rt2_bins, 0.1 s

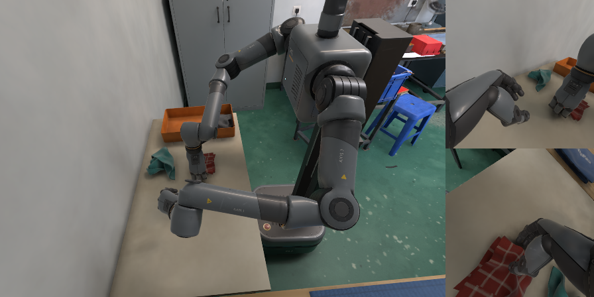R 491 106 28, 3 -43 -90, -5 90 -44, 47, tips 17 15 124, 26 77 125, 6 80 124, -15 79 121. L 543 307 142, -19 -61 -77, -96 29 1, 34, tips 16 -21 124, 26 -72 124, 6 -72 125, -15 -72 121. Base. Camera 376 719 780, 2 -70 -71, -100 2 -4

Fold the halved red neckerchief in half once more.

0 128 129 133 128 128 128 120 128 128 128 128 128 128 128 128 128 128 128 128 128 128 128 128 128 128 166 128 128 128 128 128 128 128 128 128 128 128 128 128 128 128
